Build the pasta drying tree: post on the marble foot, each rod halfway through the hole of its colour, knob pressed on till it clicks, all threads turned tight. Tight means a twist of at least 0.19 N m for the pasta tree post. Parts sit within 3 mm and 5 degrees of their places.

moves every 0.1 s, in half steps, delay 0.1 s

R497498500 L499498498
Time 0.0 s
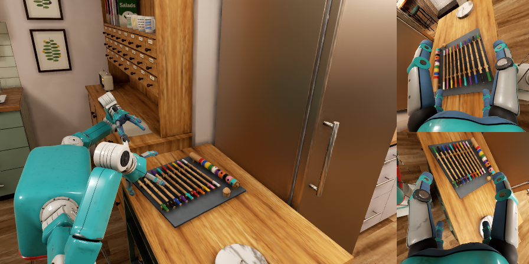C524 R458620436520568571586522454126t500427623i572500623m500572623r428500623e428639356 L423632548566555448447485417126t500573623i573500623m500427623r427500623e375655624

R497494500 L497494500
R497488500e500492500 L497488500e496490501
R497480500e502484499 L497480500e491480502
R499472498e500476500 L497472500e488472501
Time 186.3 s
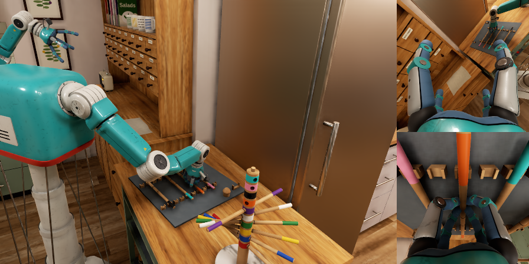C524 R495692528484597519402482510013t500487622i514500623m500513622r487500622e461628460 L345541589583555510521485403126t500573623i573500623m500427623r427500623e248560599

R499446488500502500500
R498426474502506499500
R499408461500508497500e505484446
R499396448500510497500e504478442
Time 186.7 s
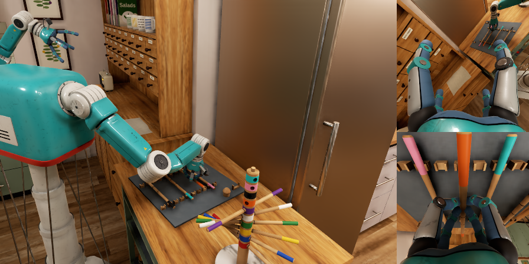C524 R495679524486597520402483513013t500487622i514500623m500513622r487500622e463624451 L345541589583555510521485403126t500573623i573500623m500427623r427500623e248560599

R500390443503512498500
R499388438503512498500
R498388437502512499500
R500392433502514499500e507448432
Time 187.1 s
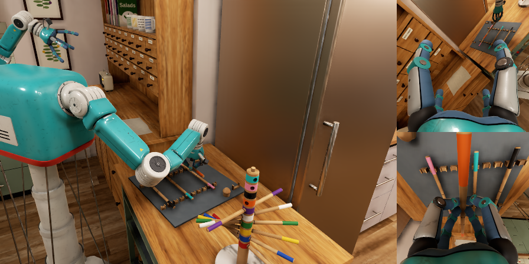C524 R495656512490597523404485522013t500487622i514500623m500513622r487500622e463617437 L345541589583555510521485403126t500573623i573500623m500427623r427500623e248560599

R501396427502514496500e504436425
R497398422502516496500e498426420
R496404418503516498500e486426421
R499414411503518498500e471438424
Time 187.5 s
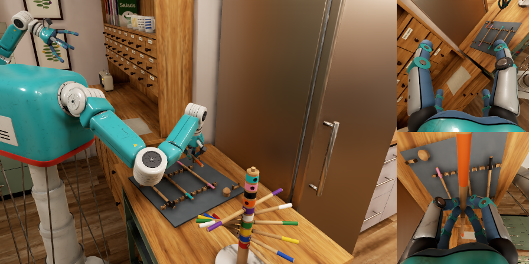C524 R495634496496597526406487533013t500487622i514500623m500513622r487500622e463602420 L345541589583555510521485403126t500573623i573500623m500427623r427500623e249560599

R500426403502520496500e457440422
R500442396501522494500e444460427
R499456388501524494500
R501470380502526493500
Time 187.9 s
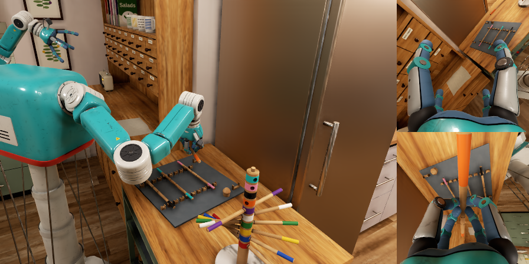C524 R495619474503596527412490547013t500487622i514500623m500513622r487500622e450594404 L345541589583555510521485403126t500573623i573500623m500427623r427500623e248560599

R500480376502526493500
R502488374501526494500
R502494374500526493500
R502498374500526493500e425514476
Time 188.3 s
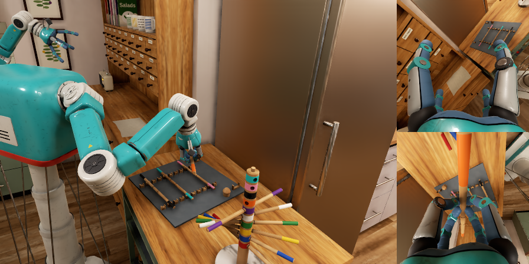C524 R495615447514595527423493564013t500487622i514500623m500513622r487500622e432596395 L345541589583555510521485403126t500573623i573500623m500427623r427500623e248560599

R500500373500528493500e432518486
R500504376500528493500e439512488
R500508376500526493500e444504489
R500512376500526493500e451502491
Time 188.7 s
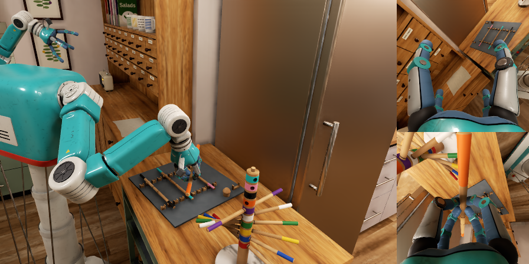C524 R495616423523594524435496576013t500487622i514500623m500513622r487500622e421598393 L345541589583555510521485403126t500573623i573500623m500427623r427500623e248560599

R502514374497526492500e461500494
R503516376497528492500
R501518377497528492500e480502500
R501520377497526492500e498516507
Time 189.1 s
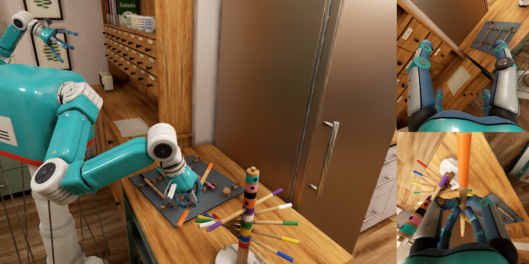C524 R496620392533593516454501589013t500487622i514500623m500513622r487500622e412598391 L345541589583555510521485403126t500573623i573500623m500427623r427500623e248560599

R502522379498526494500e508514507
R504522388498526494500e508502501
R506520401497524492500e517502502
R508516427496518495500e523508508
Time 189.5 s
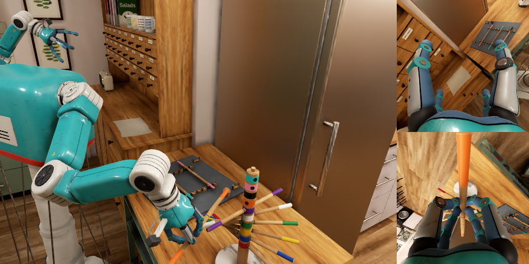C524 R496625366540591508472504596013t500487622i514500623m500513622r487500622e414600392 L345541589583555510521485403126t500573623i573500623m500427623r427500623e248560599

R512512456498512497500e522506506
R512504483499508498500e514504505
R509500498
hold
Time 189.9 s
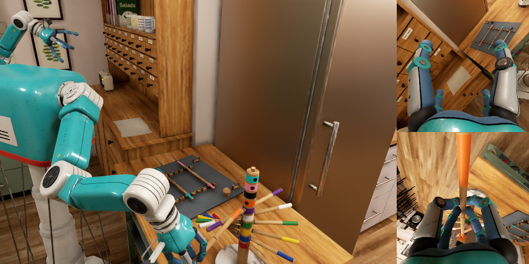C524 R498628358542591504480505598013t500487622i514500623m500513622r487500622e418601393 L345541589583555510521485403126t500573623i573500623m500427623r427500623e248560599

hold
hold
R506496505497500500500
R511494512
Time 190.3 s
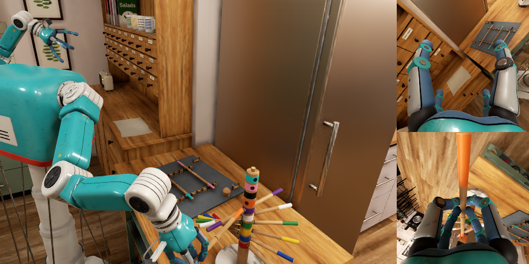C524 R499628358542591503480505598013t500487622i514500623m500513622r487500622e418601393 L345541589583555510521485403126t500573623i573500623m500427623r427500623e248560599

R514496515499498498500
R514498515
R511498512
R506496508
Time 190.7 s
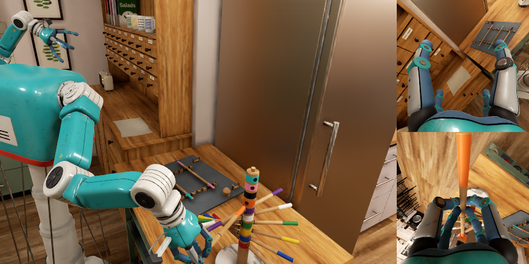C524 R502627361543590503480507598013t500487622i514500623m500513622r487500622e419601394 L345541589583555510521485403126t500573623i573500623m500427623r427500623e248560599

hold
R501498502t500515491m501476484
hold
hold
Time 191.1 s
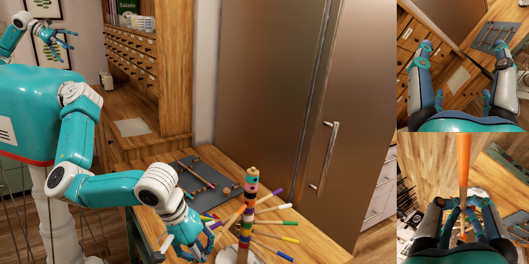C524 R502627362543590503479507598013t500487622i514500623m500513622r487500622e419601394 L345541589583555510521485403126t500573623i573500623m500427623r427500623e248560599

hold
R501498504
R502498509
R506498511
R508498514
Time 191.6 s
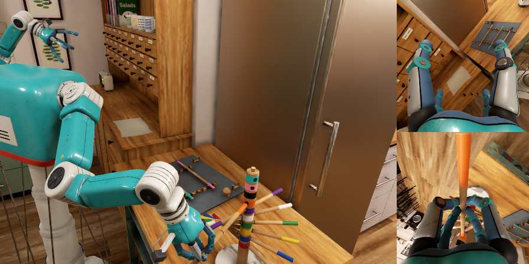C524 R503627363543590503480507598013t500487622i514500623m500513622r487500622e419602394 L345541589583555510521485403126t500573623i573500623m500427623r427500623e248560599

R510496513
R507498510
R504498505
hold
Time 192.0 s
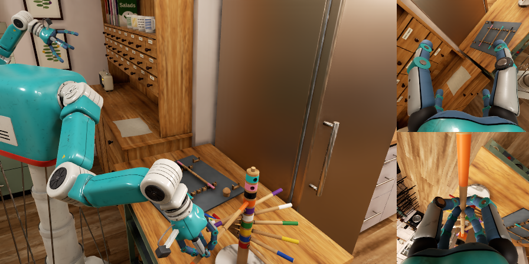C524 R505627366543590503480507598013t500487622i514500623m500513622r487500622e420602394 L345541589583555510521485403126t500573623i573500623m500427623r427500623e248560599

hold
R502498503
R506498508
R514498519
R524498532
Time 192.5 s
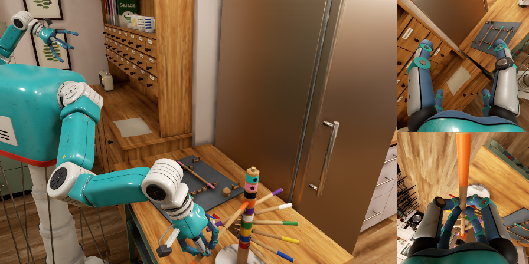C524 R505627367543590503480507598013t500487622i514500623m500513622r487500622e421602395 L345541589583555510521485403126t500573623i573500623m500427623r427500623e248560599

R533498545
R536498553e530512513
R540498557e535514517
R544498559
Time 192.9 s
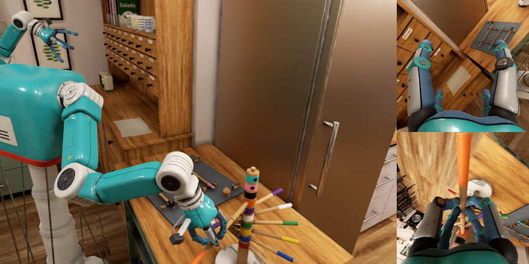C524 R512627375543590503479507598013t500487622i514500623m500513622r487500622e425604396 L345541589583555510521485403126t500573623i573500623m500427623r427500623e248560599

R544498559
R543498558
R540498557
R536498553501500502500
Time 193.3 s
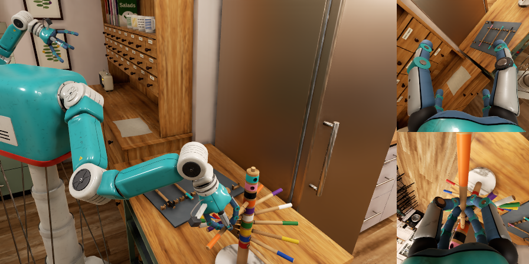C524 R522627390543590503480507598013t500487622i514500623m500513622r487500622e434606401 L345541589583555510521485403126t500573623i573500623m500427623r427500623e248560599

R530498540
R519498526
R508498511
hold
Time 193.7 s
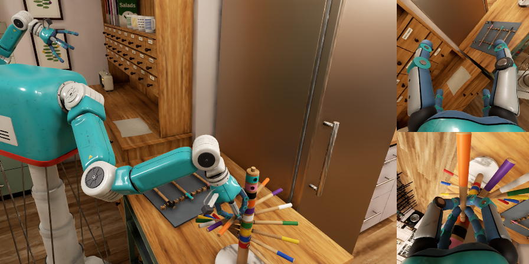C524 R528627398542591503480506598013t500487622i514500623m500513622r487500622e439605403 L345541589583555510521485403126t500573623i573500623m500427623r427500623e248560599

hold
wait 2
R502498503
R506500508e509508508
R510500513
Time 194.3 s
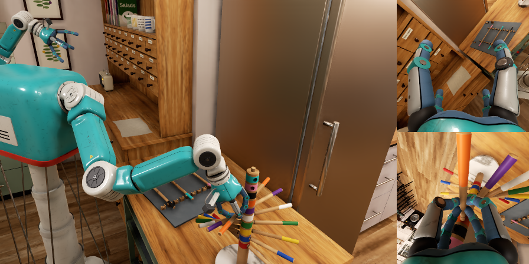C524 R528627398542591503480506598013t500487622i514500623m500513622r487500622e439606403 L345541589583555510521485403126t500573623i573500623m500427623r427500623e248560599

R510498513
R505498506
hold
hold
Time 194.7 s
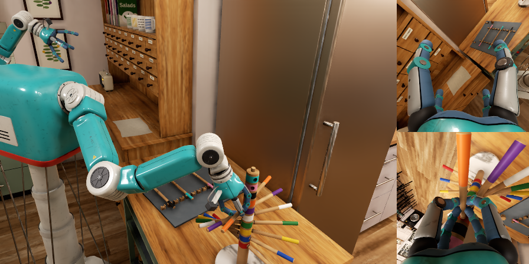C524 R530627400542590503479506598013t500487622i514500623m500513622r487500622e441606404 L345541589583555510521485403126t500573623i573500623m500427623r427500623e249560599

hold
Rt500512494i480500489m501481489r519500489
Rt500504498i493500497m500493497r507500497
Rt500499500i501500500m500501500r499500500
Rt500498500i502500500m500502500r498500500
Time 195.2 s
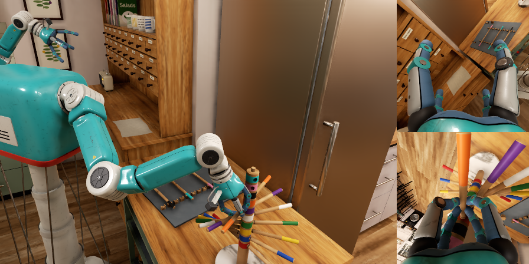C524 R530627400542590503479506598013t500487623i514500623m500513622r487500622e441606404 L345541589583555510521485403126t500573623i573500623m500427623r427500623e249560599

R500498500t500497500i503500500m500504500r496500500
Rt500496499i503500499m500504500r496500500
Rt500490500i510500499m500511500r489500500
Rm500509500
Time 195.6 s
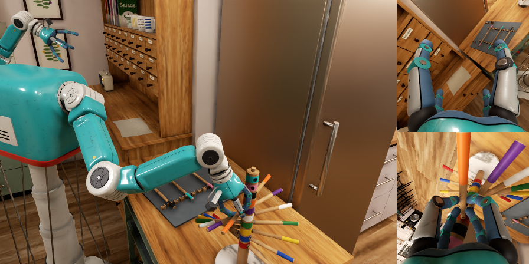C524 R530627400542591503480506598022t500482623i518500623m500517623r483500623e441606404 L345541589583555510521485403126t500573623i573500623m500427623r427500623e249560599

Ri507500500
hold
hold
hold
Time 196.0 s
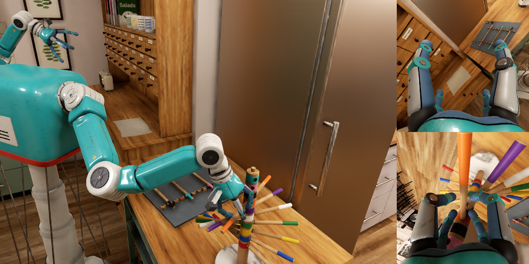C524 R530627400542591503479506598038t500474623i526500623m500525623r474500623e441606404 L345541589583555510521485403126t500573623i573500623m500427623r427500623e249560599

R497492500t500504500i496500500m500497500r503500500
R492484503500498500500t500505500
R481476514501492502500i496500500r504500500
R469474528501486504500t500503500i497500500m500496500r504500500
R455478551502474506500t500504498i493500498m500494498r506500498
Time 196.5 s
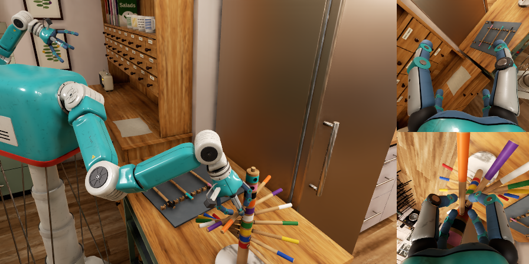C524 R527624403542591505476506597031t500479623i522500623m500523623r477500623e439605403 L345541589583555510521485403126t500573623i573500623m500427623r427500623e249560599

R445484570504462509500t500501500i498500500m500498500r502500500
R438496588504452512500t500505498i493500497m500495498r506500498e476492485
R437510599504448515500t500509496i487500494m500488494r513500494e480494487
R436522602502448516500t500501500i498500500m500499500r501500500e487496492
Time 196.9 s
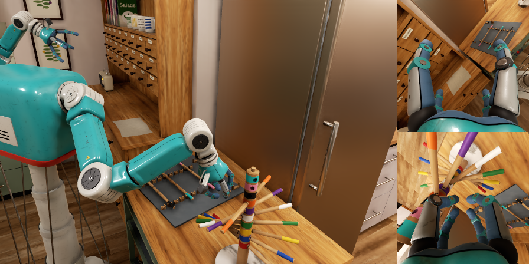C524 R517622417533593516452502588025t500481622i518500622m500519622r481500622e435605401 L345541589583555510521485403126t500573623i573500623m500427623r427500623e249560599

R436530602502446516500t500495503i506500503m500504503r495500503e491492492
R437538599502448516500t500493503i509500504e499498498
R440544597499450516500
R441550596498450514500
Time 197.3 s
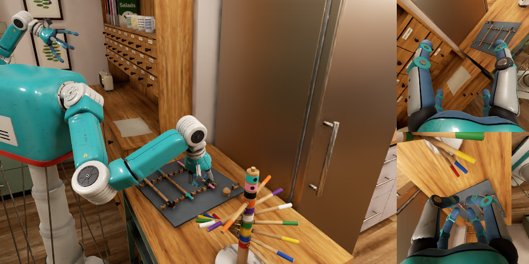C524 R502629439513596526422494563024t500481623i518500622m500518623r482500623e433604399 L345541589583555510521485403126t500573623i573500623m500427623r427500623e249560599

R444556596497452512500e522498509
R445560593497456512500e526496511
R444564589496460511500
R445568588496468508500
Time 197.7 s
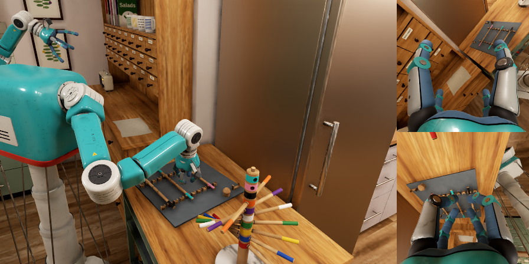C524 R489641460494597525406486532027t500480623i520500623m500520623r480500623e438605402 L345541589583555510521485403126t500573623i573500623m500427623r427500623e249560599

R447570586498476507500
R449572585499484506500
R448574584500490503500
R446578582
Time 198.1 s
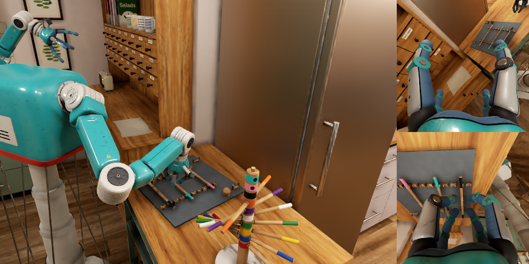C524 R477657479484597521403481513027t500480623i520500623m500520623r480500623e443613410 L345541589583555510521485403126t500573623i573500623m500427623r427500623e248560599

R448578578500498500500
R455576571e488556551
R462572560
R474562542
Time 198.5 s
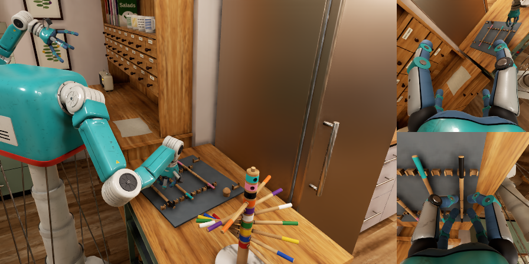C524 R465676498483597520402481510027t500480623i520500623m500520623r480500623e442627424 L345541589583555510521485403126t500573623i573500623m500427623r427500623e248560599

R484548522
R492532509
R497518502
R500506500
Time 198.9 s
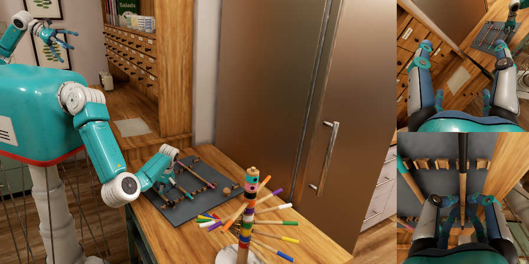C524 R462685503484597520402481510027t500480623i520500623m500520623r480500623e440630426 L345541589583555510521485403126t500573623i573500623m500427623r427500623e248560599

hold
hold
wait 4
R500504500
R500512500
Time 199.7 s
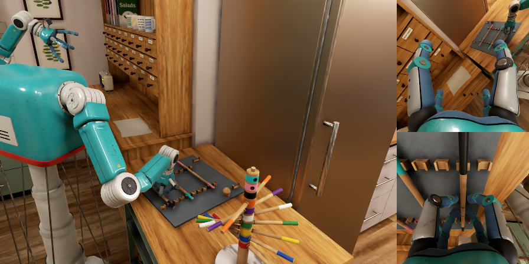C524 R462687503484597520402481510027t500480623i520500623m500520623r480500623e440630427 L345541589583555510521485403126t500573623i573500623m500427623r427500623e248560599

R500520500
R499524498
R499522498499500498500
R500516500
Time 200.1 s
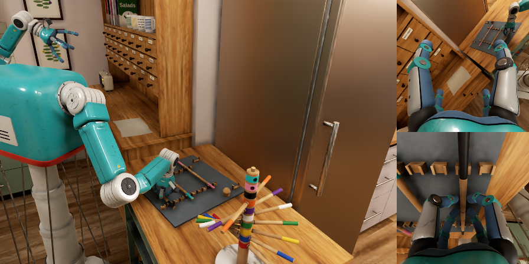C524 R462691503484597520402481510027t500480623i520500623m500520623r480500623e439631428 L345541589583555510521485403126t500573623i573500623m500427623r427500623e248560599

hold
hold
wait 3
Rt500504500i496500500m500495500r506500500
hold
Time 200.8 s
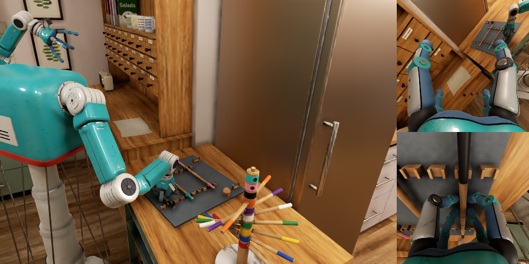C524 R462693503484597520402482510027t500480623i520500623m500520623r480500623e438631428 L345541589583555510521485403126t500573623i573500623m500427623r427500623e248560599

Rt500504500i495500500m500494499
Rt500504500i495500500m500494499r506500499
Ri499500500m500495500r506500499
Rt500503499i495500498m500496498r506500497
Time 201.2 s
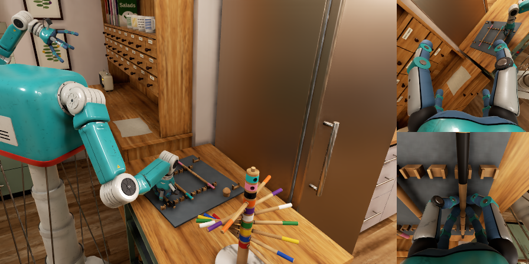C524 R462693503484597520402482510018t500484623i516500624m500515623r485500624e438631428 L345541589583555510521485403126t500573623i573500623m500427623r427500623e248560599

Rt500509495i485500492m500486492r515500492
Rt500515491i476500485m500478485r523500485
Rt500516490i475500484m500476484r524500484
Rm500476484
